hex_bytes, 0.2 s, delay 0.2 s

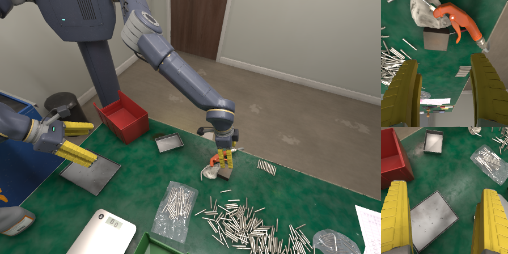R -294 537 363, 64 72 27, 39 0 -92, 110. L 201 635 405, 32 95 -8, 25 -1 97, 84. Camera 756, 5 76 65, 100 -7 0

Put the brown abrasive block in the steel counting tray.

8008008008008008000007D17AF87F84D7E68D93CC
